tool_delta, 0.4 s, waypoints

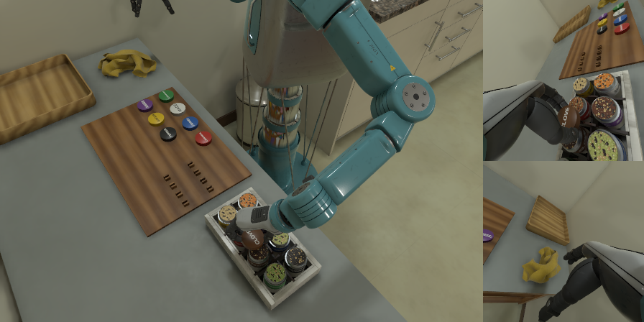R -297 631 1139, 0 100 0, -99 0 -12, 96, tips 15 -12 123, 21 106 124, 4 106 125. L 27 741 361, 0 100 1, 99 0 -16, 45, tips 15 -16 124, 21 -75 125, 4 -76 126. Base. Camera 841, 0 79 62, 100 0 0

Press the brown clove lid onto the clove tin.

R500500500500500500500 L479518500499500500485t501482497i499511498m500507498 B500500500
